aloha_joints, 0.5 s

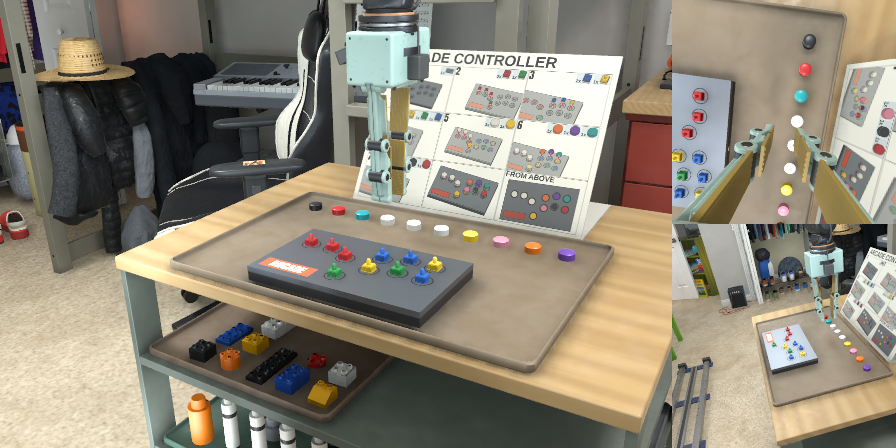R joints -14 59 77 0 46 -76, 935 221 84, -2 -1 -100, 100 -1 -2, 35. Torso joints 150. Camera 35 -286 418, 77 53 -36, 55 -83 -4
[-0.240, 1.024, 1.344, -0.002, 0.795, -1.320, 0.20, 0.150]

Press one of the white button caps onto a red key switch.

[-0.250, 1.074, 1.280, 0.005, 0.786, -1.314, 0.20, 0.150]
